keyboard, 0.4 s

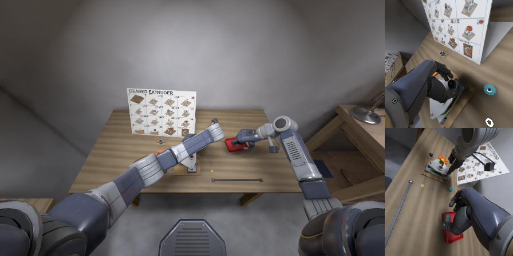R 248 607 369, -1 100 0, -94 -1 33, 11, tips 17 28 106, 17 66 108, 7 44 74, -10 40 66, -22 39 60. L -4 660 412, 0 100 0, 91 0 -42, 29, tips 15 -24 124, 24 -68 125, 6 -69 125, -10 -42 57, -22 -41 52. Base. Head 0 50. Camera 734, 0 77 64, 100 0 0

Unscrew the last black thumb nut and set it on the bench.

R> x1 L> a1 w2 e47 z2 middle 0 -1 0 ring 0 1 5 little 0 1 4
